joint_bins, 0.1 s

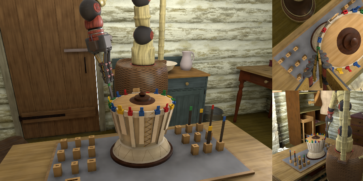R joints 52 11 29 93 15 50 -11, 403 -390 348, 13 16 -98, 77 61 20, 2. Torso joints 410. Base. Camera 1141 -642 551, -84 44 -32, 47 88 0

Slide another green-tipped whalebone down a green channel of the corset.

127 131 131 128 129 123 127 0 128 128 128 128
